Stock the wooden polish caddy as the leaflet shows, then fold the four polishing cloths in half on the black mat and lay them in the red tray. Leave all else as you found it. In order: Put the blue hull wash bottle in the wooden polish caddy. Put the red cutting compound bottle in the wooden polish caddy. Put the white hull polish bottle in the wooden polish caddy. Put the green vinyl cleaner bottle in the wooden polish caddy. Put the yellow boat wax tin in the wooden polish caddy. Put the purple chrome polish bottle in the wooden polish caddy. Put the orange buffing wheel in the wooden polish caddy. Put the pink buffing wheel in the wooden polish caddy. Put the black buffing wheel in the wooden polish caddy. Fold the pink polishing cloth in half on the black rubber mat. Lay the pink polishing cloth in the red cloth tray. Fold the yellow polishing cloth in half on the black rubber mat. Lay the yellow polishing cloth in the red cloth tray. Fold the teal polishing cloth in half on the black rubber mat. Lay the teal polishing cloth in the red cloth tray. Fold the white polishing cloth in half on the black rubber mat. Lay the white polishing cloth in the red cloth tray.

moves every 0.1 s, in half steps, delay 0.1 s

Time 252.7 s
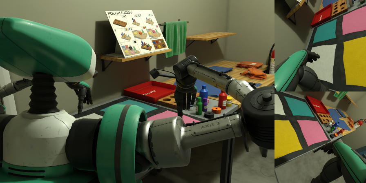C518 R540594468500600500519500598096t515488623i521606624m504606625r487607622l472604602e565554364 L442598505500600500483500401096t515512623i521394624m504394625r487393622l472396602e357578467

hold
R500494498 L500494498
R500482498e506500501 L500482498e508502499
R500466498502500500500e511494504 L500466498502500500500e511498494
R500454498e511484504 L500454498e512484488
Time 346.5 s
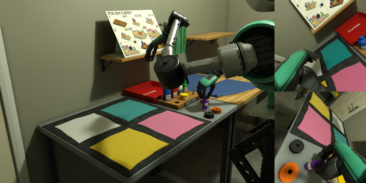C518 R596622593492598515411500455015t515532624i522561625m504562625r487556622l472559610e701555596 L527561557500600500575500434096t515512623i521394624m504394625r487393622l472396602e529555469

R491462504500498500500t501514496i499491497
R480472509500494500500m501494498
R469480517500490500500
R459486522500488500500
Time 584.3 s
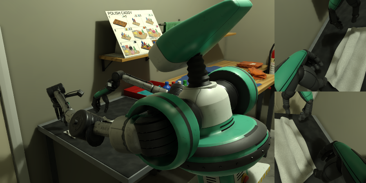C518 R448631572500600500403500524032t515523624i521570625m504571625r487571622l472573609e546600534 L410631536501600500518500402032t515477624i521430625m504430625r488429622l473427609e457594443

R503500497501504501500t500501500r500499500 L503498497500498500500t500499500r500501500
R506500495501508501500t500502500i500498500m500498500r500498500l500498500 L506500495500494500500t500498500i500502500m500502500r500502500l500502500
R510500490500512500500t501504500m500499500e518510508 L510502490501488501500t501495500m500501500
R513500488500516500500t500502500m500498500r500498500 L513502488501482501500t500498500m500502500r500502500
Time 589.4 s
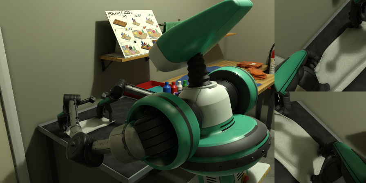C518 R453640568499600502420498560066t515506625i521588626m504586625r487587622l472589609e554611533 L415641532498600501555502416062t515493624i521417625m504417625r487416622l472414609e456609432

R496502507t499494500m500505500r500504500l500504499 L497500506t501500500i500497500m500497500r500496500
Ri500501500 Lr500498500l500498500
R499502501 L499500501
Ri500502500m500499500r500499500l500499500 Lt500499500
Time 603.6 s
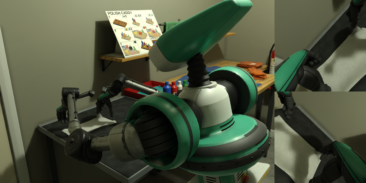C518 R454633567499600502418498557083t515498625i521595627m504596625r487597622l472598606e555609535 L416633531498600501552502414080t515499625i521406626m504404625r487404622l472403606e455607432

R510496488500494500500t500503500i500508498m500495500r500496500l501495502e515502508 L510496490500506500500t500497499i500505500m500505500r500504500l500502501
R509496486499494501500t499503500m500496500r500496500e515502508 L512496489500506500500t500498500i500503500m500501500r500505500l500503501
R509496489500492500500t499503500m500495500r500495500l500495502 L513498491500506500500t500490501i500506501m500503500r500506500l500505502
R507496488500492500500t500503500m500496500r500495500 L513498491500506500500t500495500i500504500m500503500r500501500l500499500
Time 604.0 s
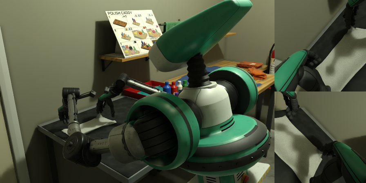C518 R455632565498600502415497553080t515501625i521602625m504591625r488593622l473592608e557609536 L418632530498600502548503412075t515499624i521409625m504408625r487408622l472405607e454608430

R510496488500494500500t500503500m500495500r500495500l500495501 L510496490500508500500t500495500i500506500m500505500r500504500l500502501
R510496488500494500500t500503500m500496500r500495500 L510496490501508499500t500497500m500505500r500504500l500505501
R509496489500492500500t500506500m500495500r500495500l500495500 L513496491501508499500t500496500i500505500m500505500l500509502
R507496488500492500500t500500499i500499500m500499500r500503500l500502500 L513496491500506500500t500496500m500505500r500504500
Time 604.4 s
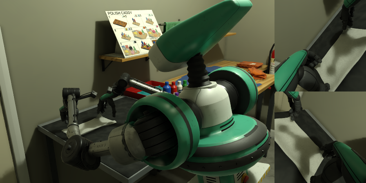C518 R458632562498600503412497548074t515505625i521603625m504585625r488586622l473586609e560610537 L420631528498600502543503410063t515492624i521416625m504413625r487414622l472411609e454610427

R509496489500494500500t500506500i500495502m500498500r500503500l500505500 L510496490500506500500t500496500i500505500m500505500r500505500l500505500
R509496489500494500500t500501500i500499500m500497500r500497500l500498500 L510498490500506500500t500496500m500505500
R509498489500494500500t500506500i500496499m500495500r500490500l500493500 L512500492500506500500t500496500i500505500m500505500r500505500l500503500
R509500489500494500500i500491499m500495500r500490500l500491500 L512500492500506500500t500496500m500505500r500505500l500504500
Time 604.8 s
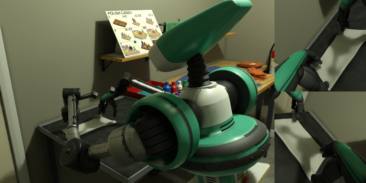C518 R459631559498600503410497544066t515509625i521600626m504582625r488585622l473585610e562611537 L423631526498600503538503408052t515487624i521421625m504420625r487419622l472418609e453612425

R509504492t500507500i500490500m500495500r500495500 L509504492t500496500i500505500m500505500r500505500
R507506493t500504500i500489500m500495500r500495500l500500499 L507506493t500496500m500505500r500505500l500504500
R507508493t500506500i500488500m500495500r500495500l500497499 L507508493t500496500i500505500m500505500r500505500l500504500e496502487
R507508493t500503500i500489500m500495500r500495500 L507508493t500496500i500503500l500504500
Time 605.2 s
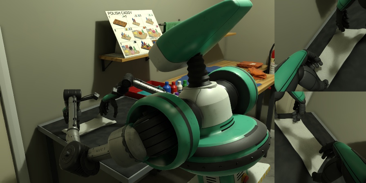C518 R461632558498600503409497542052t515515624i521589626m504576625r488577622l473579610e564612537 L424632524498600503536503407043t515483624i521426625m504425625r487424622l472422609e453613423

R506506495t500503500i500489500m500496500r500496500l500496500 L506506495t500496500i500503500m500503500r500503500l500504500
R504506496t500504500i500490500l500496500 L504506496m500501500
Ri500494500 L503504497t500492498i500505499m500503499
Rt500501500i500499500 Lt500498500i501500500m500501500
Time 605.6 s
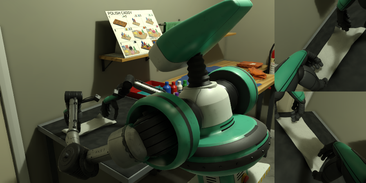C518 R462634556498600503409497542037t515520624i521573626m504571625r488571622l473574609e565613537 L426634523498600503537503407034t515478624i521430625m504429625r487429622l472427610e453613421

Rt500505499i500497499m500498499 Lt500497500i500502500m500501500
Rt500502500i500499500m499500500 Lt500502501i500498501m500499501
Rt500504500i500497500m500499500
R501500499t500507499i500496500m500499500
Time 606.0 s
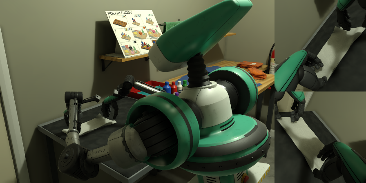C518 R462634556498600503409497542031t515524624i521570625m504570625r488571622l473573609e565613537 L426634523498600503537503407031t515476624i521430626m504430626r487429622l472427610e453613421

R501502499t500499500i501500500m500501500 L501502499
R501506499i500502500m500501500 L501506499
R500512497 L501510499
R500514497 L501514499
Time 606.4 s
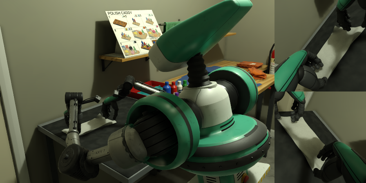C518 R462635556498600503409497542032t515524624i521570625m504570625r488571622l473573609e566614537 L426635523498600503537503407032t515476624i521430626m504429626r487429622l472427610e453614421

R500514497 L501514499
R500514500 L501512499
R500512500 L500512500
R500510500 L500512500
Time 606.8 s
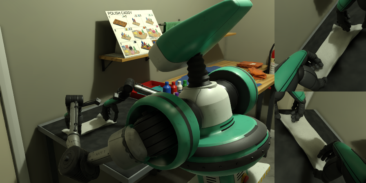C518 R462638556498600502409497542033t515523624i521571625m504570625r488571622l473573609e566615536 L426638523498600503537503407032t515476624i521430626m504429626r487429622l472427610e454615420

R501510499 L501510501
R501510499 L501508501
R500510500 L500508500
R500508500 L501508499
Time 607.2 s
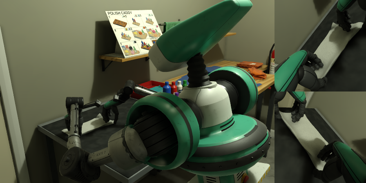C518 R462640556498600502409497542033t515523624i521571625m504570625r488571622l473573609e567616536 L426640523498600503537503407032t515476624i521430626m504429626r487429622l472427610e454616420

R500506500 L501506499
R500504500 L500504500
hold
hold
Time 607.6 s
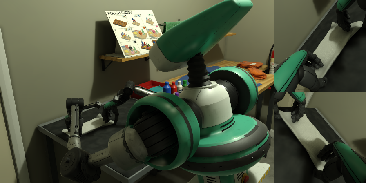C518 R462641556498600503409497542033t515523624i521571625m504570625r488571622l473573609e567616536 L426641523498600503537503407032t515476624i521430626m504429626r487429622l472427610e454616420

Rt500501500i500499500r500498500l500498500 Lt499500500i500501500m500501500r500501500l500501500
Rt500505500i500497500m500499500r500494500l500494500
Rt501509498i500495499m500498499 Lt500499500i500502500r500503500l500503500
Rt501516496i500492498m500496499 Lt500494499i500504499m500502499r500507500l500507500
Rt501516496i500492498m500495499r500498500l500498500 Lt500499500i500502500m500501500r500501500l500501500
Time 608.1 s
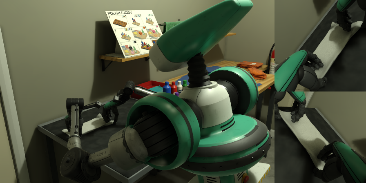C518 R462641556498600503409497542021t516531623i521566625m504568624r488565622l472567609e567616536 L426641523498600503537503407030t515476624i521432626m504430626r487432622l472430610e454616420

Rt501509498i500495499l500498500 L500504500t500497500i500502500r500503500l500503500
R500502500t500502500r500498500l500498500 Lt500492498i500504499m500502499r500503500l500503500
R500502500499500501500t500499501i500499500m500498500r500497500l500497500 Lt501486497i500507498m500504499r500505500l500505500
Rt499497502i500500501m500499501 Lt501488497
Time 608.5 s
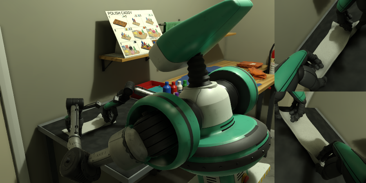C518 R462641556497600502409496542010t516538621i521562624m504565624r488563622l472565609e567616536 L426641523498600503537503407020t515469623i521437625m504433625r487437622l472435610e454616420

R500502500500500500500r500498500l500498500 Lt501491498i500505499m500503500
Rt499497501m500499501r500498500l500498500 L500500500m500503500r500502500l500502500
Rt500499500i500499500m500498500r500497500l500497500 Li500502500
Rt500498500i500500501m500498500 Li500502500m500503499r500503500l500503500
R499504499t500501500i500499500 L501502501t499498500m500503499
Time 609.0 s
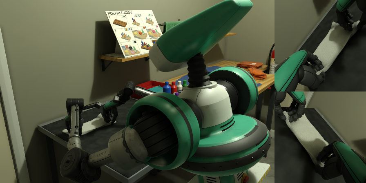C518 R462641556497600503409496542013t516535623i521561625m504564625r488559622l472561609e567616536 L426641523498600503537503407008t517461621i521442624m504436625r487440622l472438610e454616420

Rt500502500m500498500 Lt499499500
Rt500507499i500497499m500497500 Lt500496499i500503500m500503500r500502500l501501500
Rt500507498i500496499m500496500r500499500l500499500 Lt500496499l501502500
Rt501514495i500492498m500494499 Lt501488496i499507498m500504499
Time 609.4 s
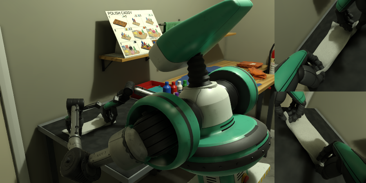C518 R462641556497600503409496542009t516538623i521560624m504563625r488559622l472561609e567616536 L426641523498600503537503407004t517460621i521444624m504439624r487442622l472440610e454617420

Rt502520491i500488496m501492497r500498500l500498500 L500502503t501483493i499510496m500506498r500502500l500502500
R500504500t502519492 Lt501483493i499511496l500502500
R499504499t501516493i499489496m500495499r500498500l500498500 Li500512496m500505499r500502500
Rt501516493i499488496r500498500 Lt502483492r500502500l500502500
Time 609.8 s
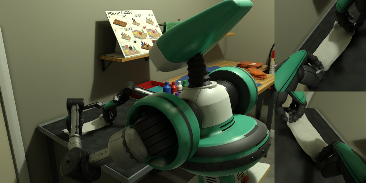C518 R461641556497600503409496542000t517544621i521558624m504556623r488557622l472558609e566616536 L426641523498600503537503407000t517458621i520444624m504443623r487444622l473443610e454616420

R500504500m500496499r500498500l500498500 Lt502482492i500513495m500505499r500502500l500502500
Rt501517492i499486495r500498500l500498500 Lt501481492i499514495m500505499r500502499l500502500
Rm500496499r500498500 Lt501481491m500505498r500502499
Rl500498500 Lt501480491m500506498r500502500l500502500
Li499515494r500502500
Rt502518492i499485495r500499500 L500504500499500501500
Lt501479490m501506498l500501500
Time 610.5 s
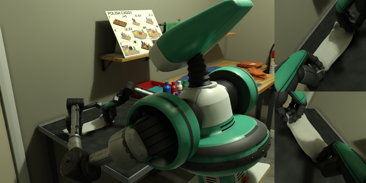C518 R461641555497600503409496542000t517545621i521558625m504555624r488554622l472555609e566616535 L426641523498600503537504407000t517458622i522444625m504445624r487448622l473446610e454616420

R501502501m501496498r500499500 L500502500r500501500
R501500501t502519491i499484494m501495498r500498500l501499500 L500498500
R500494500500500500500 L500492500501502501500i498516494l500501500
R500486500503500500500 L500484500
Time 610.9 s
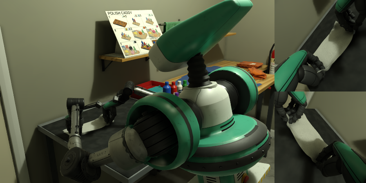C518 R461641555497600502409496542000t516545622i521558625m504554624r488552622l472554609e566616536 L426641523497600502536503407000t517458622i523444625m504445624r487449622l472447610e454616420

R500474500504500502500m500495498l500499500 L500474500503500503500t501479490r500501500
R500466500504500504500 L501466499504500504500
R497462500504498504500t502520491 L500462497504498504500t502479490m500506497l500501500
R497460500506498503500 L499458499505498506500
